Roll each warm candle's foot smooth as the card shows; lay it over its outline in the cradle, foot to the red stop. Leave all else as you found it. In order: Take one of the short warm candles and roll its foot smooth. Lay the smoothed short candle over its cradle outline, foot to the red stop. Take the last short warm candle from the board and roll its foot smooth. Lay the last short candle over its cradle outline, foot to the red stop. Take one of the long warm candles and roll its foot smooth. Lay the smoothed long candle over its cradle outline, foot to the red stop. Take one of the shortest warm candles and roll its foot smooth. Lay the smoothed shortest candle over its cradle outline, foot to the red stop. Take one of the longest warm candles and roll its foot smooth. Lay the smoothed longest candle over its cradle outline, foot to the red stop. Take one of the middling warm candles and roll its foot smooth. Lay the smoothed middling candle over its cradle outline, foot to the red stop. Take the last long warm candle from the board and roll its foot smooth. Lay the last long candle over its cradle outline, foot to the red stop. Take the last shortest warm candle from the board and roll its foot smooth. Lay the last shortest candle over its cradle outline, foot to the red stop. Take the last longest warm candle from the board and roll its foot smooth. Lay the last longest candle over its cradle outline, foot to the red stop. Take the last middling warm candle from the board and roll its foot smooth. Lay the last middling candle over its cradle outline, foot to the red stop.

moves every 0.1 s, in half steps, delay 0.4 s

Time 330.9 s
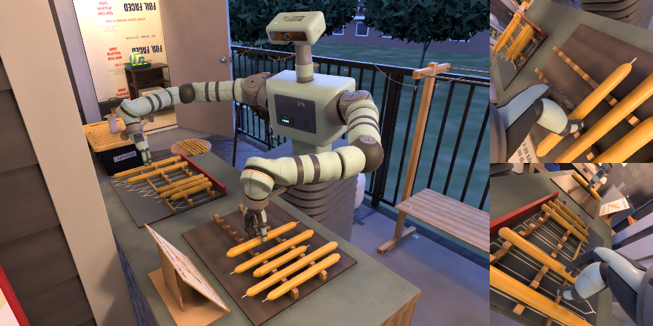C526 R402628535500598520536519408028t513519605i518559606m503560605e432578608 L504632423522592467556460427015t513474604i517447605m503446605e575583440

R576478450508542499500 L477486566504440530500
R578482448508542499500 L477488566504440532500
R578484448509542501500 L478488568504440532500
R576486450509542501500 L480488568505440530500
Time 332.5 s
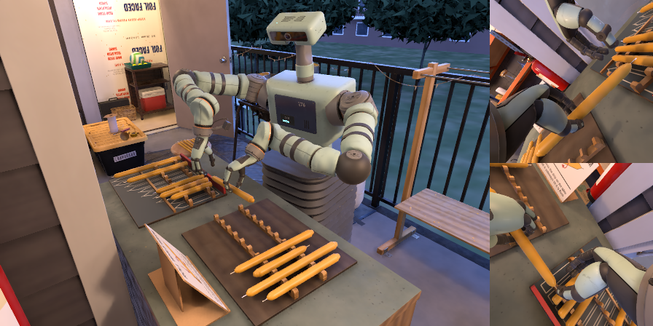C526 R466618491527592528435539435028t513519605i518559605m504560606e441559562 L484626474480596481576527559015t513474604i517447605m503446605e564597446

hold
hold
R501498502
L501496502
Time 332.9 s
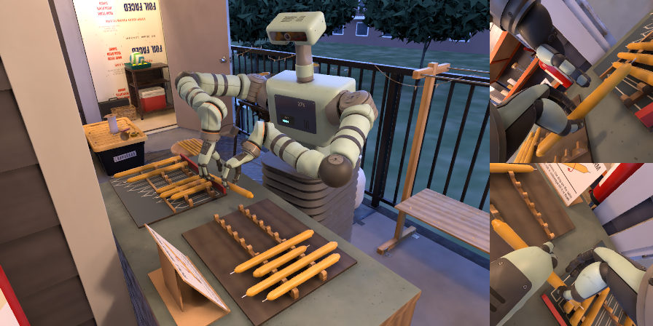C526 R471619487528592528435539435028t513519605i518559605m504560606e444559558 L482627481477595479568531567015t513474604i517447605m503446605e557601450

hold
R499498503
L501494504
hold
R501496502 L501496502
hold
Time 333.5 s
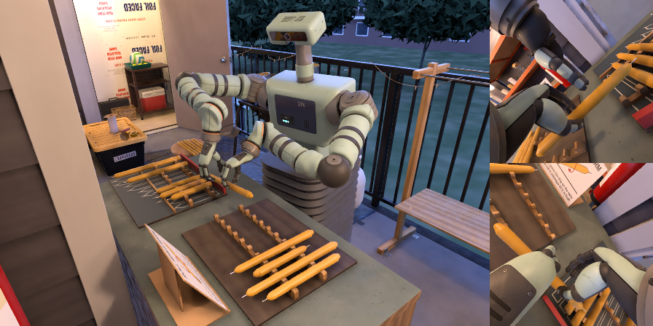C526 R471620487528592528435539435028t513519605i518559605m504560606e443560558 L482627481477595480568530567015t513474604i517447605m503446605e557601450

hold
R506506506t500499500i500501501
R509516510497500499500
R509522510i500501500
R509522510
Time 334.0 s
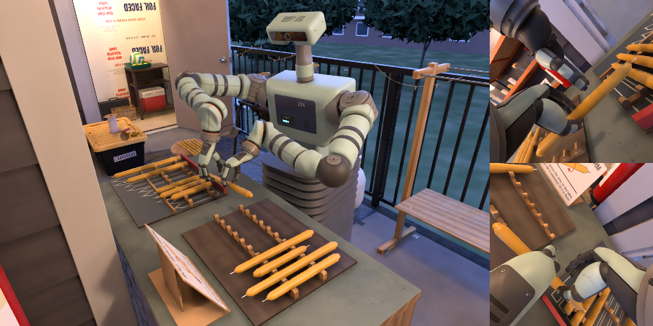C526 R470620487528592528435539435028t513519605i518559605m504560606e443560558 L481626481477595480568530567015t513474604i517447605m503446605e557601450

R509516508
R506510504
hold
Lt501481493
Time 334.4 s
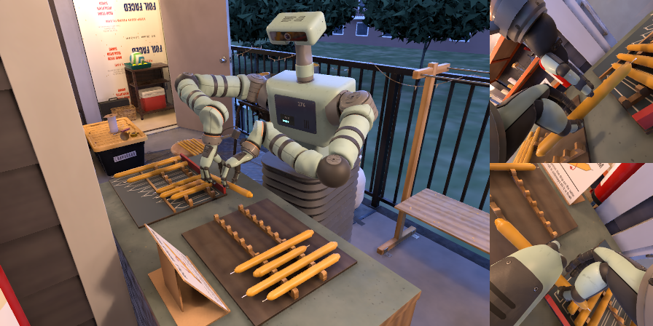C526 R472624488528592527435539434029t513519605i518560606m504560606e442562559 L481626481477595480568530567015t513474604i517447605m503446605e557601450

hold
hold
R503498501t500506500i500495500m500494500
Ri500489500
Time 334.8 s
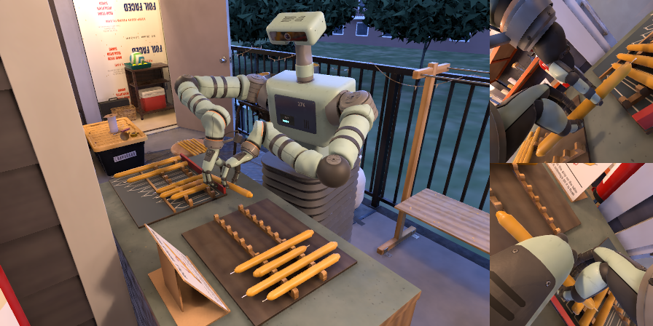C526 R473626489528592527435539434029t513518605i518561605m504560606e442563559 L481626481477595480568530567015t513474604i517447605m503446605e557601450

Ri500492500m500494500
Rt500505500i499494500m500494500
R501498502t500504499i499497499m500498499
Rt501512496i499493497m500497498
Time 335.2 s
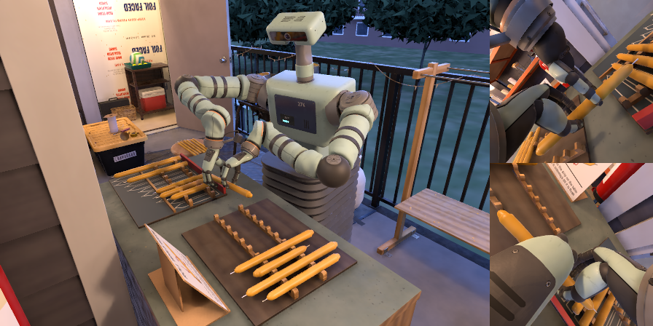C526 R473626489528592527435539434021t513522605i518556605m504556606e442563559 L481626481477595480568530567015t512474604i517447605m503446605e557601450

Rt502519493i499489495m500495497
Rt502520492i500488495m500494497
Rt502520493i500487495m500493497
R501496502i500487496
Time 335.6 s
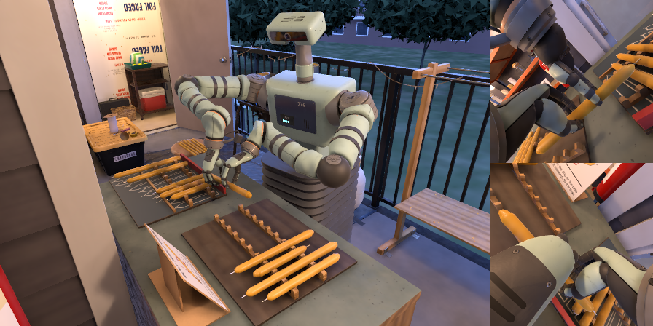C526 R473626489528592527435539434016t513524605i518553605m504553605e442563559 L481626481477595480568530567015t512474604i517447605m503446605e557601450

hold
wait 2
L503498503
hold
hold
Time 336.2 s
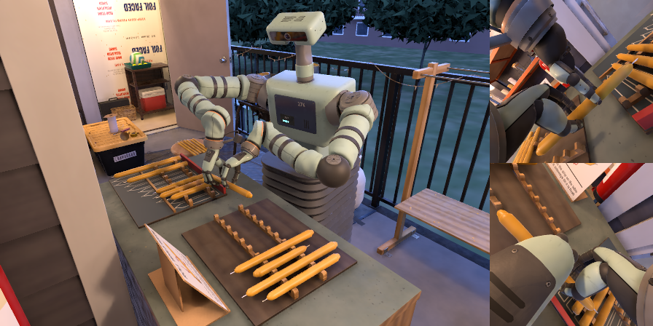C526 R473626489528592527435539434015t513525604i519552605m504553605e442563559 L481626481477595480568530567015t512474604i517447605m503446605e557601450

L503496501
hold
Lt501490497i500507498m500503499
L504498501t499500500i500501500m500501500
R503496501 L508494498t500501500i500499500m500499500
L513490494t500501500i500498500m500498500
L523482486t500501500i500498500m500497500
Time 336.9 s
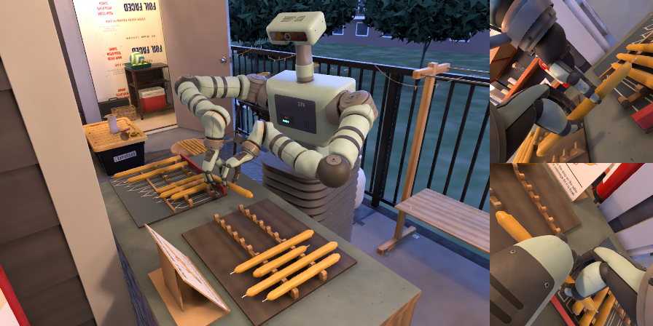C526 R473626489528592527435539434015t513525604i519552605m504553605e442563559 L482626481477595480568530567015t512474604i517447605m503446605e557601450

R503498501 L534476481t500502500i500497500m500497500
L539472477t500505500i500496500m500496500
R504496499 L540470474
R502494499499492503500 L536474480499508496500
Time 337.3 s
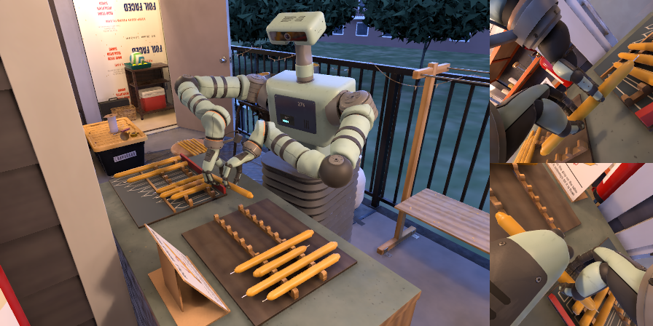C526 R473626489528592527435539434015t513525604i519552605m504553605e442563559 L485624478477595480568530567020t512477605i517444605m503444605e560600449

R500494500497480505500 L528482489498520492500e546472481
R498492501497466509500 L518488498496530489500i501499500
R497490499497450516500 L508494506498540486500
R499488496496440520500 L503500510497544484500
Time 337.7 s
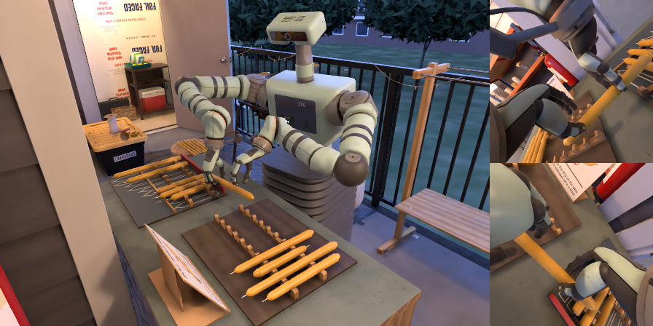C526 R473626488527592527437538433015t513525604i519552605m504553605e442563558 L493619474478595480570530565028t512481605i517441605m503440605e569596444

R501488496494436521500 L504500511497546484500
R501486496494436521500 L504500511497546484500
R501486497496436520500 L504500511496546482500
R501490497496438520500 L502502518496548482500
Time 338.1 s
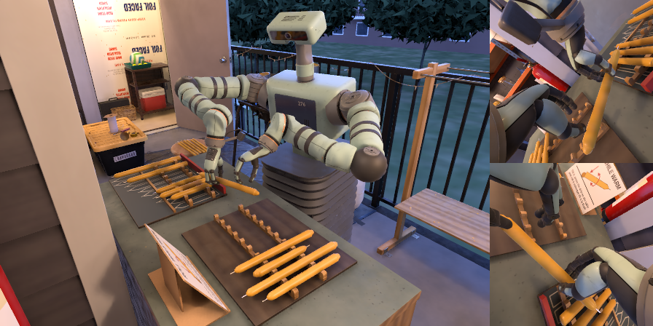C526 R472624487502595531466529411015t513525604i519552605m504553605e442565559 L495619474483597484590522537029t512481605i518440605m503440605e578591441

R501494496495440518500 L498506526499548484500
R501498496495442518500 L494512540499546484500
R503500495495444518500 L491520556496546482500
R503504495495446518500 L489524563494546483500
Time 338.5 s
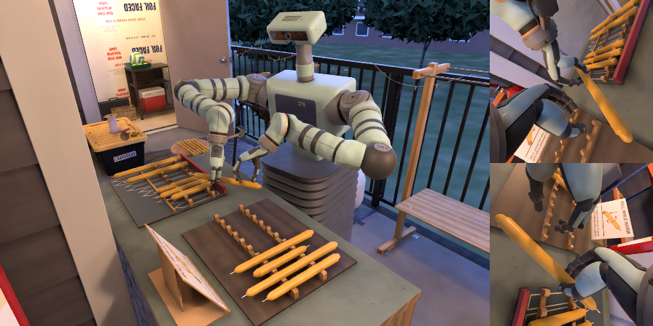C526 R471623486476594523503524403015t513525604i519552605m504553605e441568561 L496620477490598486599511507029t512481605i518440605m503440605e582589440

R503504495495446516500t501519493m500494498 L488526567497546484500
R504506494496454514500 L487526569499546484500
R507510496497468509500 L488526567497544484500
R507514496498482507500 L491524556498536486500
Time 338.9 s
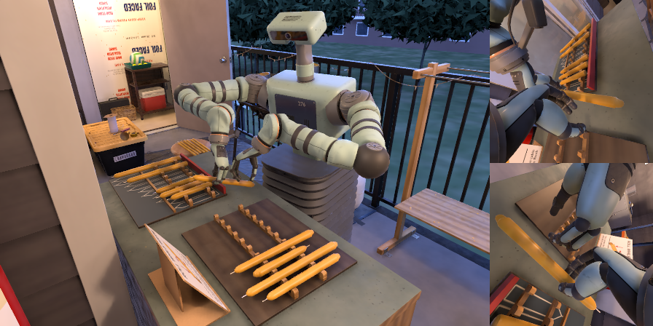C526 R470623483455589502545524414015t513525604i519552605m504553605e439573563 L494625489499599486594496467029t512481605i518440605m503440605e574589441

R505516496 L495524537499526492500
R506516498 L498520520499516496500
R508512498 L501514508
R506506498 L503508501
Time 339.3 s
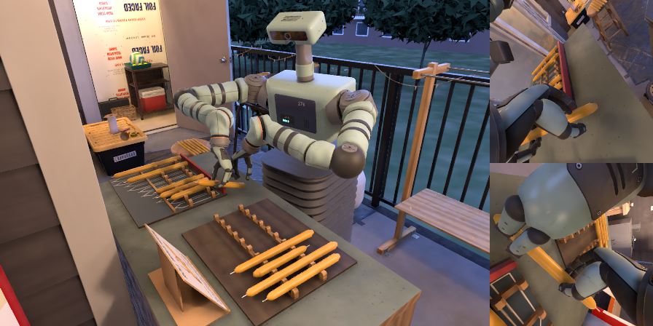C526 R471627481450586490560527425015t512525604i519552605m504553605e439577563 L491632502506598483579485440029t512481605i518440605m503440605e561591446

R503500501
hold
hold
hold
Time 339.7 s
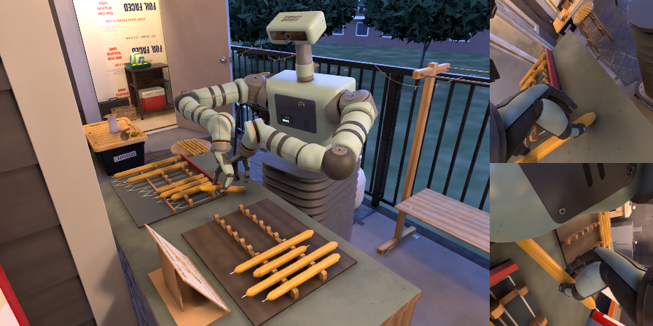C526 R472629481450586490560527425015t512525604i519552605m504553605e439579562 L491635504506598482576484437029t512481605i518440605m503440605e559594447

L500502500500498500500t500494500i500506500m500505500
L498508501502494499500t500489500i500511500m500511500
L498510501502494499500t500496499i500503499m500501500
L498508501500496500500t501489497i499507498m501503499
Lt500497500i500504500m500504500
